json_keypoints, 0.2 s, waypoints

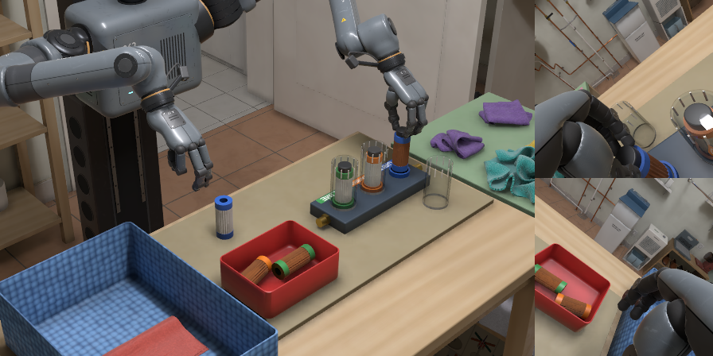R 537 -206 1078, 0 0 -100, 100 0 0, 64, tips 17 7 123, 27 87 125, 6 87 125, -13 40 67. L 591 347 994, 0 0 -100, -100 -3 0, 20, tips 16 -28 123, 25 -64 125, 6 -65 124, -13 -40 62. Base. Camera 1738 -1019 1990, -64 54 -54, 65 76 -1
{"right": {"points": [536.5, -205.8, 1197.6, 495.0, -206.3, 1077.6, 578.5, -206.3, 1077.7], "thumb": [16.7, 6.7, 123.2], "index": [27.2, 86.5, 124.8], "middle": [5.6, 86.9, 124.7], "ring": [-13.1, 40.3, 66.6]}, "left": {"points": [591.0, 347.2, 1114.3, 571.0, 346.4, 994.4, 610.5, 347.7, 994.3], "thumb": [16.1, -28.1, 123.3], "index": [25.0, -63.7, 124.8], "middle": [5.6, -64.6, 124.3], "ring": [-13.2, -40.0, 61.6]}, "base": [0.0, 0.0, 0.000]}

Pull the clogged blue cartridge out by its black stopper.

{"right": {"points": [536.6, -205.8, 1197.5, 495.0, -206.4, 1077.4, 578.8, -206.3, 1077.6], "thumb": [16.8, 6.4, 123.2], "index": [27.4, 86.7, 124.8], "middle": [5.6, 87.1, 124.7], "ring": [-13.4, 40.3, 65.0]}, "left": {"points": [590.5, 345.8, 1144.3, 577.9, 345.0, 1024.4, 603.1, 346.3, 1024.3], "thumb": [20.7, -61.0, 109.7], "index": [23.5, -44.8, 118.2], "middle": [5.6, -47.6, 116.8], "ring": [-13.2, -40.0, 59.1]}, "base": [0.0, 0.0, 0.001]}
